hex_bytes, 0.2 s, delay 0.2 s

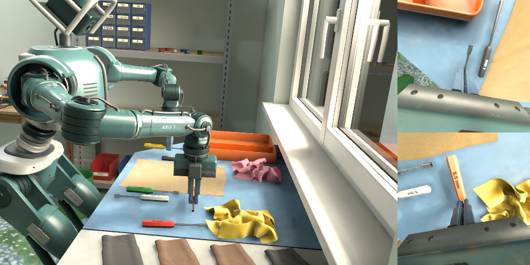R 13 465 964, 1 100 1, 100 -1 -1, 4. L -84 465 1399, 0 100 0, -15 0 -99, 4. Base. Camera 1242, 2 28 96, 100 -6 0

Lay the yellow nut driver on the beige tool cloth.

8027E0785800800800FFF8138587D97FF8028DCFFE800800800
